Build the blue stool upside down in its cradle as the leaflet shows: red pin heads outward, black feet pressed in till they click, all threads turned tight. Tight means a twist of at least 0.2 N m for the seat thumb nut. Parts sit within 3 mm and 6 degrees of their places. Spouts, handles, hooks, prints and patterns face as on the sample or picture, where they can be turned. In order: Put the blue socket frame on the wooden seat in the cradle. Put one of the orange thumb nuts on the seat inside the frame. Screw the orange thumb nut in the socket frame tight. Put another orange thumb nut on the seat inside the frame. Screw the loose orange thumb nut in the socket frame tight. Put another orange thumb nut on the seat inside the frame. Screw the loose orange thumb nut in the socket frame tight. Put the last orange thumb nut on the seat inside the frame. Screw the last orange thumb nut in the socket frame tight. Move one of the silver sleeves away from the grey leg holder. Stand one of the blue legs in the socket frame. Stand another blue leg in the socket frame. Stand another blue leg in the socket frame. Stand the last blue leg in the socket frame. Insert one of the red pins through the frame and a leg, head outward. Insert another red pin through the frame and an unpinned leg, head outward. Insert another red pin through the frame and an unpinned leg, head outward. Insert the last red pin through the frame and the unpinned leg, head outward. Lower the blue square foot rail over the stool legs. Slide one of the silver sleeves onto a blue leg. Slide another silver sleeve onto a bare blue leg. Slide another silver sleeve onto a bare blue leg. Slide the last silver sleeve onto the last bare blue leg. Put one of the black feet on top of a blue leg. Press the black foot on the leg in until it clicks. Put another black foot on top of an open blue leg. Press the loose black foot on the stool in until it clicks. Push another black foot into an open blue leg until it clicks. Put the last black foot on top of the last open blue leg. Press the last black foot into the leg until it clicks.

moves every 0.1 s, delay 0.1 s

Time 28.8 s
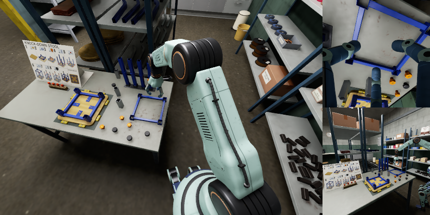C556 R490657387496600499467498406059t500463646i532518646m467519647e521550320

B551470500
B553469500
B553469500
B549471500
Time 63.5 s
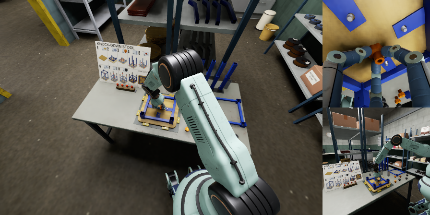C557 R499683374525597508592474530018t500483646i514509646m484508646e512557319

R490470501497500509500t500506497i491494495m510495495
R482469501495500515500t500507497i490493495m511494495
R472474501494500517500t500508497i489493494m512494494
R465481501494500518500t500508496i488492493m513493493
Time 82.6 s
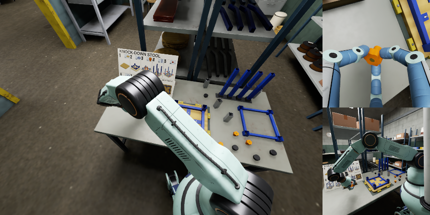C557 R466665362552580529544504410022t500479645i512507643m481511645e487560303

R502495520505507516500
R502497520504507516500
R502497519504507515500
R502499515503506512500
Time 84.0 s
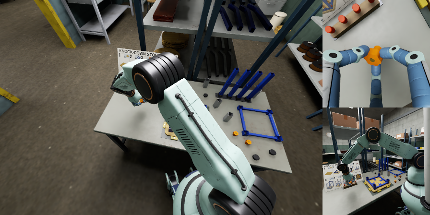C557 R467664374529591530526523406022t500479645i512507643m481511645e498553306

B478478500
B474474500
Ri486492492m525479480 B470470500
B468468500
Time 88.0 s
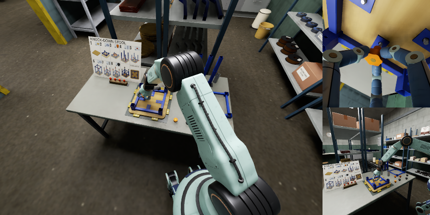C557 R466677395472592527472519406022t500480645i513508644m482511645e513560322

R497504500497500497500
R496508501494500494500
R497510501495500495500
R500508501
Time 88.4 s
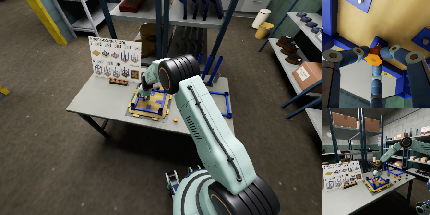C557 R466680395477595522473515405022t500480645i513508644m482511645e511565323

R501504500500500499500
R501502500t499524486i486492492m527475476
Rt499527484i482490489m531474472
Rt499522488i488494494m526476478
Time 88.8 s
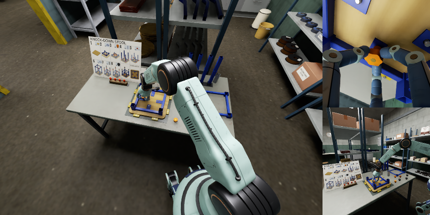C557 R466681395478595522473516405022t500480644i513508644m482511645e511566323

R500500500500501500500t499526484i482490489m531474472
R500501500500503500500t499529481i479488486m534473468
R499501500500506500500t499529482i480489487m533473469
R499501499500510500500t499523487i487493493m527475476
R499501499500513500500t499526484i483491490m531474472
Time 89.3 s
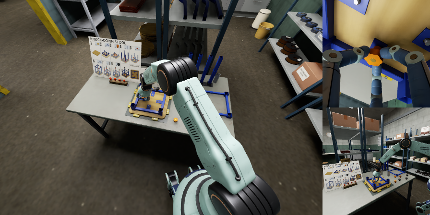C557 R465681395480595523467516407021t500480644i512508644m482511645e510565323

R499501499500513500500t499529481i479488486m534473467
R499501499500514500500t499530480i478487484m535472465
R499501499500514500500t499530480
R499501499500514500500t499529481i478488485
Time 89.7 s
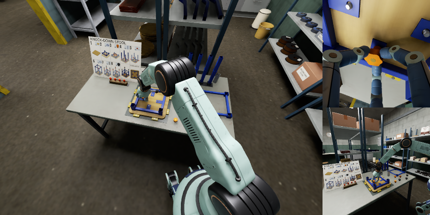C557 R465681395485595527448516416021t500480644i512508643m482511645e508565321

R499501499500514500500t499529481m534472466
R499501499500514500500
R499501499500514500500
R499501499500514500500
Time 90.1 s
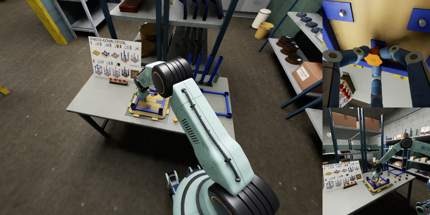C557 R465681395490595530432516429021t500480644i512508643m482511645e506565320

R499501499500513500500
R499501499500513500500
R499501499500513500500
R499501499500513500500
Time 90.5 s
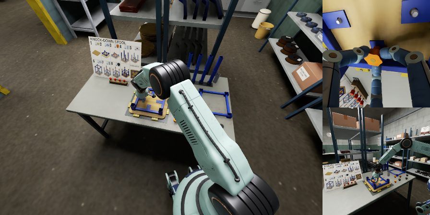C557 R465681395497595531419516444021t500480644i512508643m482511645e504567320

R499501499500513500500
R500501499500512500500t499529481i479488486
R500501499500507500500
Rt499530480m533473467
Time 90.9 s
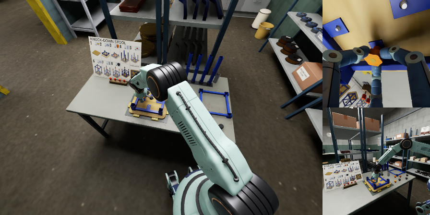C557 R465681395502595532410516459021t500480644i512508643m482511645e502568319

Rt499530481
hold
Rt499523487i484491491m529480478
Rt500508496i494497497m510491494
R500500500499500500500t500499500i501500500m499500500
Rt500497500i503501500m498501500
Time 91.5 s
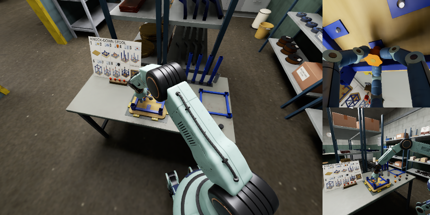C557 R464681395502595531410515460024t500479644i513508644m480512645e502568319

Rt500496500i504502500m497502500
R500500501497500500500t500491501i513507502m493503501
R500500501493500500500t500490501i513507502m492504501
R500499502490500501500t500494501i510505502m495502501
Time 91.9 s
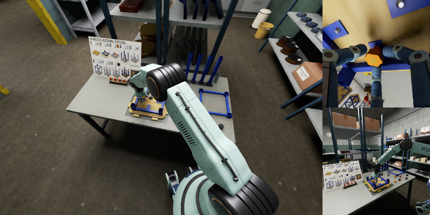C557 R465681395503596526410513460041t500470645i523514645m474515646e502570320

R500498504488500501500t500498501
R500498504487500501500i502501501
R499499503487500502500
R499499503489500502500
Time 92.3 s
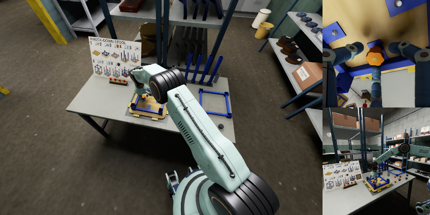C557 R464681395501600508409504458048t500468646i527516646m472516646e504579324

R500499503492499501500
R500499501495499500500
R500500500498500500500
hold
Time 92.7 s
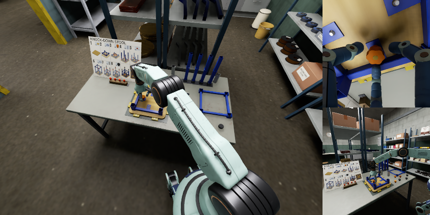C557 R464680396500600500410500457048t500468646i527516646m472516646e505587326

R500500500
Rt500505500i496497500m504497500
R500500500500501500500t500511500i490494500m510494500
Rt500511500
R500501500500501500500t500511500i490494500m510494500
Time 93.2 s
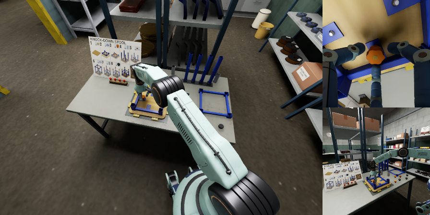C557 R464680396500600500409500458035t500475646i522513647m478513646e505587326

R500500500500502500500t500507497i490494496m510494496
R499500500500502500500t500517490i478488486m522488486
R499500500500502500500t500525484i470483476m530483476
R500499500500506500500t500526484i470483476m530483476
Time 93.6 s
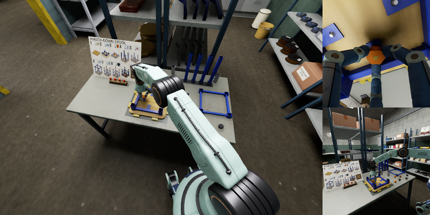C557 R464681396500600500408500460022t500480645i516509645m484509645e504587326

R500499500500513500500t500529482i467482472m533481472
R500499500500528500500i466481471
R500498500500542500500t500529482m533480472
R500498500500548500500m533480471
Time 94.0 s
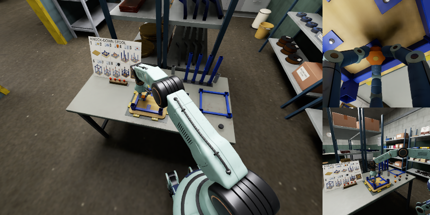C557 R464681396500600500400500490021t500481645i515508645m484509645e505587326

R500498500500549499500
R500498500500549499500
R500498499500550500500
R500498499500549500500
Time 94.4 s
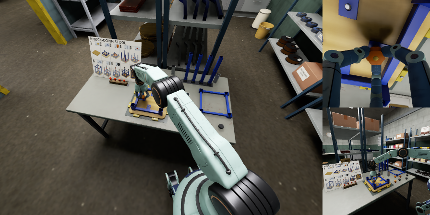C557 R465681396500600500420500560021t500481645i515509645m484509645e505587325

R500498499500550500500
R500498499500550500500
R500498499499550499500
R499498499499550499500
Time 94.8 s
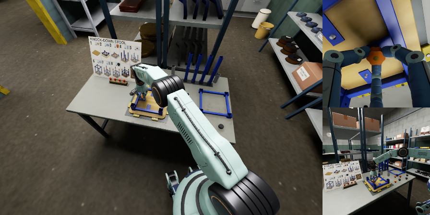C557 R465681396500600500482500598021t500481645i515509645m484510645e505587325

R499498499500549500500
R500498499500550500500m533478471
R499498499500550500500
R499498499500550499500
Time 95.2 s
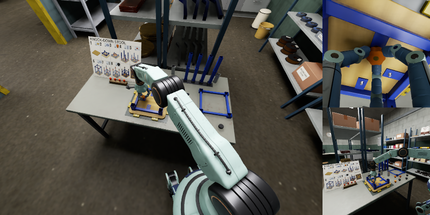C557 R465681396500600500553500585020t500481645i515509645m484510645e505587325

R499498499500547500500
R499498499500529500500
hold
hold
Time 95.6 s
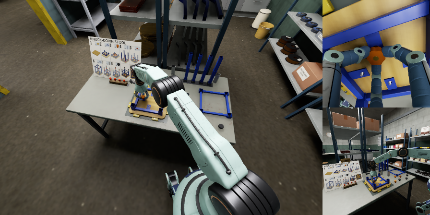C557 R465681396500600500589499545020t500481645i515509645m484509645e504587325

R499498499500500500500
hold
hold
Rt500522488i473484480m526482480
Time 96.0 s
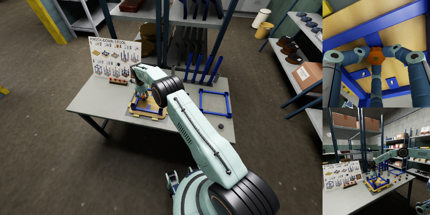C557 R465681396501600501589499545020t500481645i515509645m484509645e504587325

R499498499499497500500t500508497i490494495m510493495
R499498499499493500500t500499500i501500500m499500500
R499498499500486501500t500497500i502501500m498501500
R499499499500469501500t500495500i504502500m497502500
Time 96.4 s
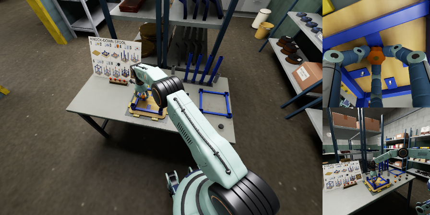C557 R464680396500600500584500554026t500479645i517511646m482511646e504587325

R500500499500454500500t500492500i507503500m494503500
R500500500500447500500t500494501i508503500m494504500
R500500500500445500500i507503501m495503501
R501500500500445501500i503501501m498501501
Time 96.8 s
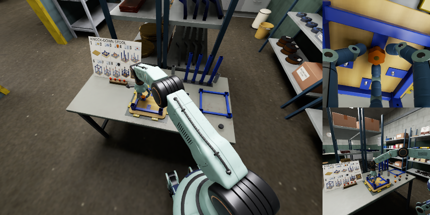C557 R464680396500600500526500597040t500472646i525514646m476514646e504587325

R501501500500445501500t500499501i500500501
R500500501500445500500
R500500500500445500500
R500500500500446501500
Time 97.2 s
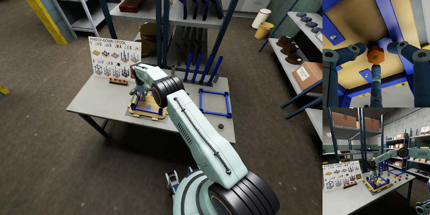C557 R464680396500600500447500585042t500471647i525514647m475514647e504587326

R500500500500445501500
R500500500501445500500
R500500500501445500500
R500500500500445501500
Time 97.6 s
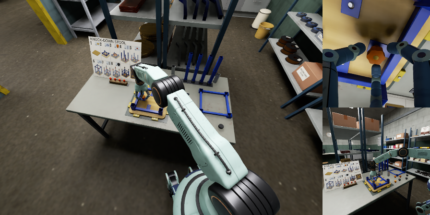C557 R464680396500600500402500519042t500471647i525514647m475514647e505586326

R500500500500446500500
R500500501500446500500
R500500500500445500500
R501500500500445501500
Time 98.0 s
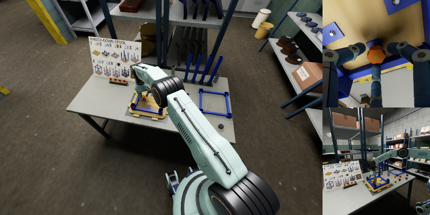C557 R465681396500600500419500441042t500471647i525514647m475514647e505587326

R500499500500446501500
R500500500500446500500
R500501500501449500500
R500500500501468501500
